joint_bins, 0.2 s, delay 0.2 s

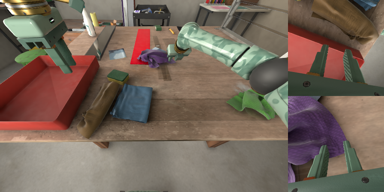R joints 110 21 -84 59 85 -76 59, 825 -176 31, 58 1 -81, 7 -100 3, 28. L joints 136 47 -85 106 164 -137 34, 519 223 182, 1 1 -100, -99 -17 -1, 29. Torso joints 104. Base. Head 0 50. Camera 263 0 346, 64 0 -77, 0 -100 0

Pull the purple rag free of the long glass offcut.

128 128 128 129 128 128 128 65 128 128 128 128 128 128 128 68 128 128 128 128 128 128
